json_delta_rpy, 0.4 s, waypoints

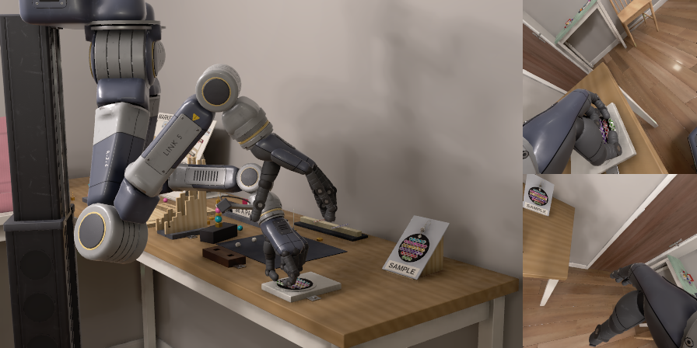R 348 -350 252, 0 0 -100, 100 0 0, 96, tips 15 -12 123, 21 106 124, 4 106 125, -13 107 122, -28 104 102. L 373 -35 22, 0 0 -100, -48 88 0, 13, tips 18 -27 107, 18 -65 108, 6 -45 63, -10 -42 56, -22 -41 51. Base. Camera 182 -1493 528, 10 98 -18, 99 -11 -2

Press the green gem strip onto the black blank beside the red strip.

{"right": {"position": {"x": 0.0, "y": 0.2, "z": 0.1}}, "left": {"position": {"x": 0.1, "y": 1.4, "z": 0.6}, "grip": 0.00, "thumb": {"thumb_x": -0.6, "thumb_y": -3.5, "thumb_z": -1.8}, "index": {"index_x": 0.9, "index_y": 6.1, "index_z": -2.4}, "middle": {"middle_x": 0.0, "middle_y": 0.0, "middle_z": -0.1}, "ring": {"ring_x": -0.2, "ring_y": -0.2, "ring_z": -0.2}, "little": {"little_x": 0.2, "little_y": -0.5, "little_z": 0.0}}, "base": {"forward": -0.1, "left": 0.2, "turn_left": 0.0}}
